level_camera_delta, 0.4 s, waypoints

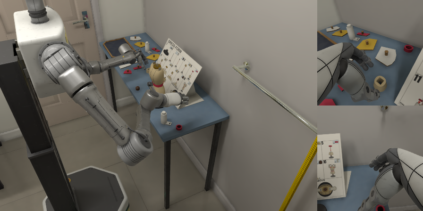R 72 927 1151, 8 76 64, 99 -15 6, 100, tips 9 -7 134, 24 109 135, 7 109 135, -11 110 131. L -111 1059 1730, 47 88 -4, -9 0 -100, 57, tips 13 -14 134, 25 -88 136, 7 -88 136, -11 -44 71. Base. Camera 1916, -1 64 77, 100 1 0

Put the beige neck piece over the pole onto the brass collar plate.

R500500500m500500500r500500500 L518533499500501500487t501494500i500507500m500508500r500500500 B500500500
